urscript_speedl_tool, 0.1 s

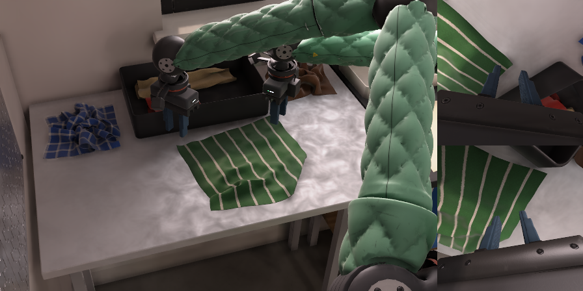R 151 866 1111, 0 100 0, 50 0 87, 33. L -104 869 1061, 0 100 0, -82 0 57, 33. Camera 943, 0 66 75, 100 0 0

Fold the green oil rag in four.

speedl(in_tool([-0.011, 0.064, 0.004, 0.01, -0.01, -0.15]), a=5) # right
rq_move(179) # right
speedl(in_tool([-0.027, 0.000, 0.014, 0.00, -0.01, -0.31]), a=5) # left
rq_move(178) # left
